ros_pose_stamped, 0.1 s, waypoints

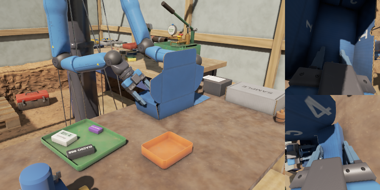R 502 -80 86, 60 34 -72, -12 -86 -50, 64. L 529 95 21, -8 -58 -81, -99 14 0, 45. Base. Camera 1081 -767 440, -62 70 -36, 75 66 0
right_pose: {position: {x: 0.5020, y: -0.0796, z: 0.0859}, orientation: {x: -0.917, y: 0.140, z: -0.293, w: 0.230}}
right_gripper: {position: 0.0640}
left_pose: {position: {x: 0.5290, y: 0.0951, z: 0.0209}, orientation: {x: 0.622, y: -0.719, z: 0.204, w: 0.235}}
left_gripper: {position: 0.0454}
base: {forward: 0.0000, left: 0.0000, turn_left: 0.000}

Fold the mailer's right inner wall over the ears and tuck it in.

right_pose: {position: {x: 0.5170, y: -0.0664, z: 0.0809}, orientation: {x: -0.937, y: 0.121, z: -0.290, w: 0.156}}
right_gripper: {position: 0.0638}
left_pose: {position: {x: 0.5281, y: 0.0936, z: 0.0133}, orientation: {x: 0.618, y: -0.718, z: 0.209, w: 0.242}}
left_gripper: {position: 0.0455}
base: {forward: 0.0002, left: 0.0000, turn_left: 0.000}
